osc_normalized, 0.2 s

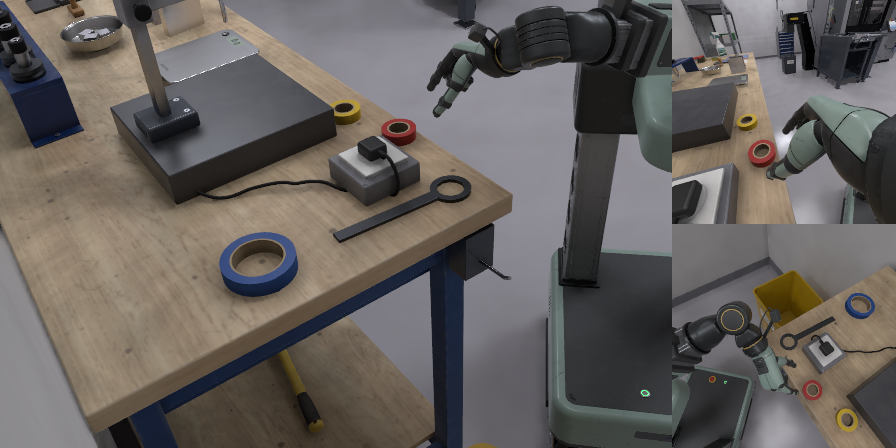R 210 -487 992, 10 -61 -79, -97 -24 7, 40, tips 15 8 127, 16 83 128, 6 43 73, -10 40 65. Camera 1287 -356 1606, -74 -23 -63, -22 97 -11

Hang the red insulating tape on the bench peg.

[-0.016, -0.070, -0.094, 0.032, -0.038, 0.009, 0.07, -0.005, -0.157, -0.010, -0.004, 0.155, -0.009, 0.000, 0.001, 0.014, -0.001, 0.001, 0.016]
